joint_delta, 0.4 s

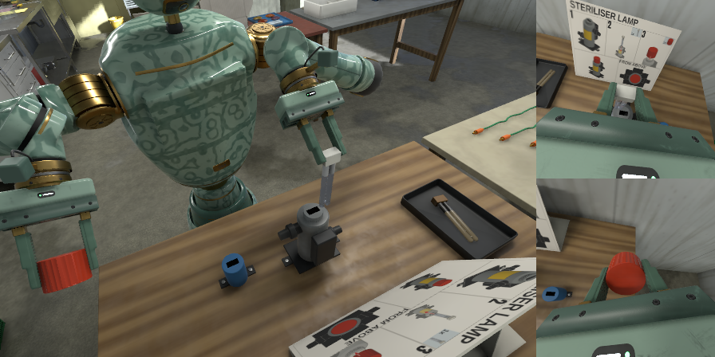R joints 149 79 -123 139 -149 100 -161, 466 -364 304, 69 -23 -68, 2 -94 34, 54. L joints 88 26 -59 122 89 -129 -69, 537 74 325, 76 -14 -63, -18 -98 0, 32. Torso joints 285. Base. Camera 798 -211 637, -62 36 -70, 57 82 -8

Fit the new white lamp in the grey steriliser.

R500500500500500500500490 L508479466516504479558490 B500500500
